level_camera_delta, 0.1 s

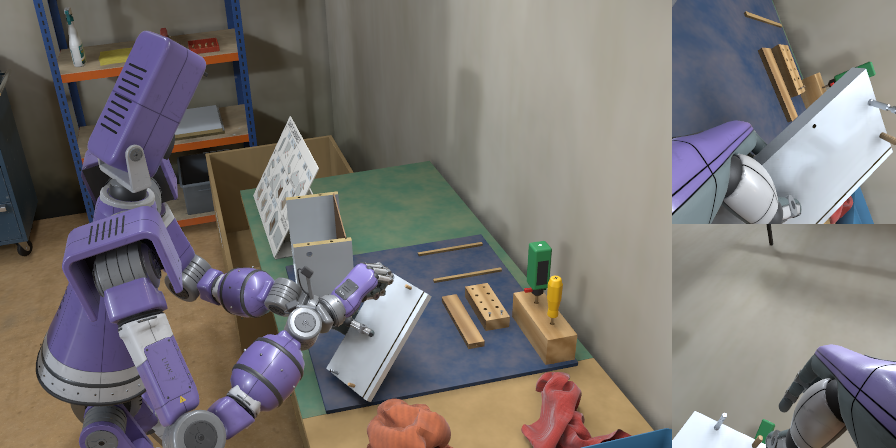R 45 897 1332, 65 49 57, 45 -86 23, 12, tips 15 27 125, 15 66 125, 6 44 74, -10 40 66. L 16 1040 1350, 65 4 -76, -63 -54 -56, 8, tips 18 -35 124, 21 -59 126, 1 -56 125, -13 -54 121. Base. Camera 1999, -3 49 87, 100 6 0

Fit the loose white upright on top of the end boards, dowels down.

R500499490497500502499t500500500i500500500m500500500r500500500 L500486501504498498492t501455471i498534481m504514493r501505498 B500500500
